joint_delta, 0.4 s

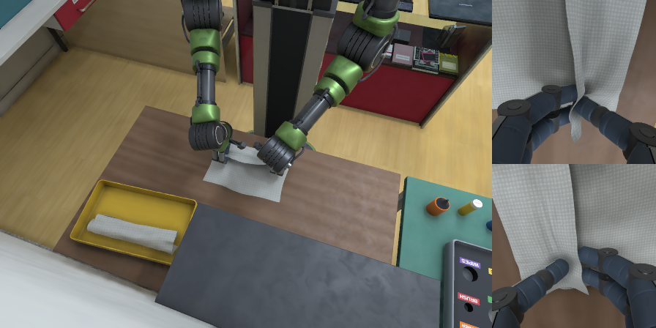R joints -18 -6 78 16 -111 22, 297 -119 34, -4 0 -100, 100 -6 -4, 9, tips 0 -13 145, 12 12 146, -12 12 147. L joints -27 -2 75 17 -113 24, 297 73 41, -6 1 -100, -100 6 6, 0, tips 0 9 142, 12 -2 144, -12 -2 144. Torso joints 833. Base. Camera 763 120 902, -45 -16 -88, -29 96 -2

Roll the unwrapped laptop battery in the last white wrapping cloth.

R495495493483560495519t500488501i500509501m500507500 Lt500487494i500511495m500512494
